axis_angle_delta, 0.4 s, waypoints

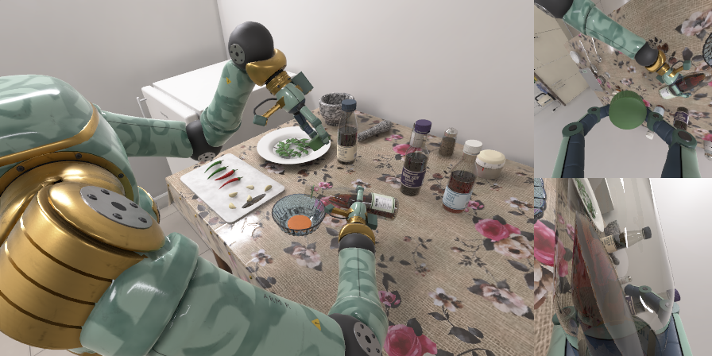R 528 -50 91, 77 63 0, 14 -17 97, 10, tips 0 -15 93, 0 6 93. L 376 -91 307, 21 -61 -76, 39 77 -50, 25, tips 0 22 95, 0 -14 96. Camera 80 -385 542, 44 68 -58, 79 -60 -11

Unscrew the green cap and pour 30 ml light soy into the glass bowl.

right position: 0.0 0.0 0.0; rotation: -0.78 -0.63 0.01 3.5; gripper: 0.0; thumb: 0.0 2.4 -1.5; index: 0.0 -2.2 -1.1
left gripper: 1.0; thumb: 0.0 -2.7 -1.2; index: 0.0 3.7 -3.0
